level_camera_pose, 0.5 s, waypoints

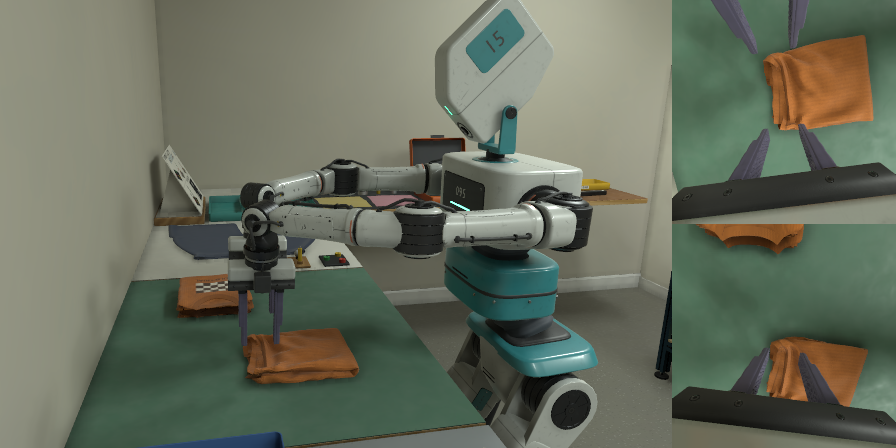R -177 514 1214, -2 100 -9, 98 3 19, 54. L -151 514 1060, -5 99 9, 98 3 19, 54. Base. Camera 1416, 0 25 97, 100 -1 0
R456628553498600491598503519054 L462628515495599509598503519054 B500500500

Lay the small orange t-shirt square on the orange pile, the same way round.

R460629554 L467628516 B518500500
